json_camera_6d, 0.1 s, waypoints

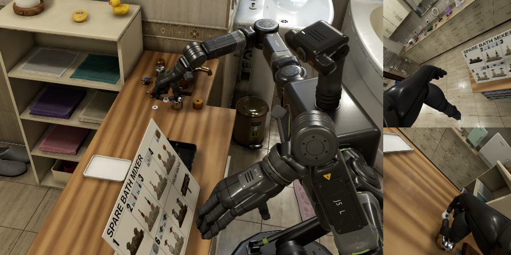R -99 -104 1655, -2 77 64, -100 -3 0, 7, tips 18 30 107, 18 62 109, 6 44 66, -10 40 58, -21 39 53. L 78 165 783, -2 77 64, 99 -9 14, 96, tips 15 12 123, 21 -106 124, 4 -106 125, -13 -107 122, -28 -104 102. Base. Camera 1838, 2 -77 -64
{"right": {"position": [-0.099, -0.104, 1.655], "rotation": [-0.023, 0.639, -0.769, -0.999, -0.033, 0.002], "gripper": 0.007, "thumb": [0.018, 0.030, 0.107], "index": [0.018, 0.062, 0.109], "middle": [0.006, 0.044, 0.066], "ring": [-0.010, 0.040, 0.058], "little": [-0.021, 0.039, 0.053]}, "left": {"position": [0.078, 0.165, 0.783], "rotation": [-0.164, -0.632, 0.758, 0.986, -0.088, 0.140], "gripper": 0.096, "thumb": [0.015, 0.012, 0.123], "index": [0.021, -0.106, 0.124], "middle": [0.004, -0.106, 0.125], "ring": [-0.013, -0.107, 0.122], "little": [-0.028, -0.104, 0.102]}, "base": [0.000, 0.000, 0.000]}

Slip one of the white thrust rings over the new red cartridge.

{"right": {"position": [-0.076, -0.171, 1.672], "rotation": [-0.016, 0.632, -0.775, -1.000, -0.025, 0.000], "gripper": 0.000, "thumb": [0.018, 0.041, 0.101], "index": [0.020, 0.050, 0.103], "middle": [0.006, 0.044, 0.063], "ring": [-0.010, 0.041, 0.057], "little": [-0.021, 0.040, 0.052]}, "left": {"position": [0.079, 0.164, 0.783], "rotation": [-0.164, -0.632, 0.757, 0.986, -0.090, 0.139], "gripper": 0.096, "thumb": [0.015, 0.012, 0.123], "index": [0.021, -0.106, 0.124], "middle": [0.004, -0.106, 0.125], "ring": [-0.013, -0.107, 0.122], "little": [-0.028, -0.104, 0.102]}, "base": [0.000, 0.000, 0.000]}
